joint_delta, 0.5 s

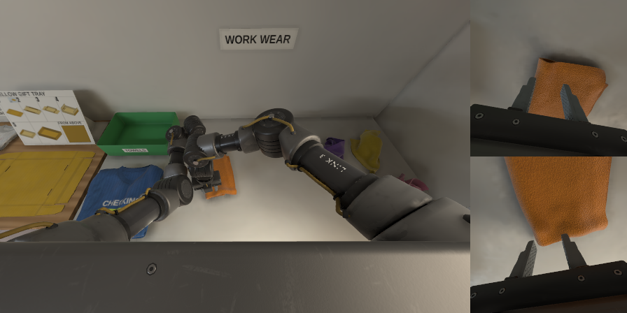R joints 74 -20 -112 72 -70 -10 -11, 395 113 74, 1 0 -100, 23 -97 0, 43. L joints 35 -11 16 64 -68 -109 -106, 579 164 75, 0 0 -100, 25 -97 0, 43. Torso joints 843. Base. Head 0 56. Camera 121 0 747, 56 0 -83, 0 -100 0

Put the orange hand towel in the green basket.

R523547542578462493598503 L464475528621557470450503 B500500500
